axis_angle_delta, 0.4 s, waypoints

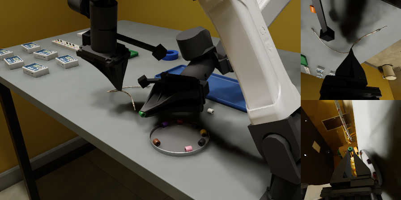R 366 286 48, -14 96 -24, -1 -24 -97, 11. L 484 251 61, 24 -6 -97, -22 97 -11, 0. Camera -32 698 358, 61 -65 -45, -75 -66 -5

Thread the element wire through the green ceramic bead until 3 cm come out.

right rotation: -0.90 -0.20 -0.39 0.1; gripper: 0.9
left position: 0.0 0.0 0.0; rotation: 0.06 0.99 0.12 0.1
